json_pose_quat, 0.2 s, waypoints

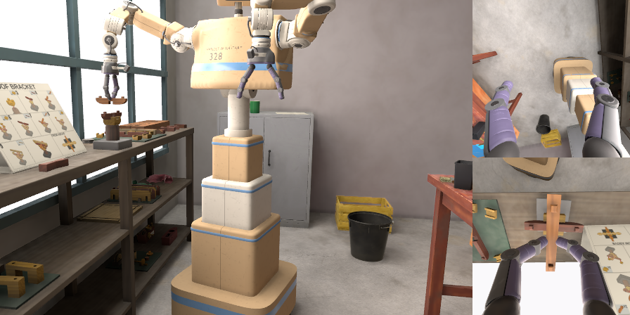R 298 -472 1042, 1 0 -100, 97 24 1, 12, tips 0 -13 145, 0 15 146. L 411 274 1066, 0 0 -100, 0 -100 0, 126, tips 0 75 146, 0 -74 147. Base. Camera 1616 779 1078, -89 -43 -17, -44 90 1
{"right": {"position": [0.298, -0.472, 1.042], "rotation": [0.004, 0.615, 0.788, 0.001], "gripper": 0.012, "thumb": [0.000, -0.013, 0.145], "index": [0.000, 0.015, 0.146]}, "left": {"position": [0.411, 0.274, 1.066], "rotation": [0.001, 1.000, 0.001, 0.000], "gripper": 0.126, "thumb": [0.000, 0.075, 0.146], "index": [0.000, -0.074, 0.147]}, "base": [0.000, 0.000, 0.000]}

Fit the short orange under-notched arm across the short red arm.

{"right": {"position": [0.304, -0.468, 1.018], "rotation": [0.007, 0.620, 0.785, 0.009], "gripper": 0.000, "thumb": [0.000, 0.015, 0.128], "index": [0.000, -0.027, 0.118]}, "left": {"position": [0.411, 0.273, 1.066]}}
